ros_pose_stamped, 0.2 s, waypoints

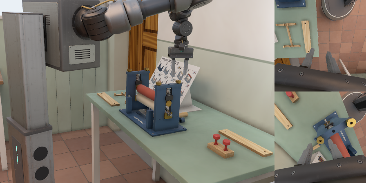R 515 -275 292, 0 1 -100, -83 55 1, 46. L 417 331 318, 0 0 -100, -87 50 0, 36. Base. Camera -562 -1187 582, 64 72 -27, 75 -66 3
right_pose: {position: {x: 0.5147, y: -0.2752, z: 0.2921}, orientation: {x: 0.472, y: -0.881, z: -0.003, w: 0.001}}
right_gripper: {position: 0.0464}
left_pose: {position: {x: 0.4171, y: 0.3313, z: 0.3182}, orientation: {x: -0.499, y: 0.867, z: 0.001, w: 0.001}}
left_gripper: {position: 0.0356}
base: {forward: 0.0000, left: 0.0000, turn_left: 0.000}

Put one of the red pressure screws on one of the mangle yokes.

right_pose: {position: {x: 0.5151, y: -0.2753, z: 0.2918}, orientation: {x: 0.472, y: -0.881, z: -0.003, w: 0.001}}
left_pose: {position: {x: 0.4176, y: 0.3313, z: 0.3180}, orientation: {x: -0.499, y: 0.867, z: 0.001, w: 0.001}}
base: {forward: 0.0052, left: -0.0001, turn_left: -0.027}
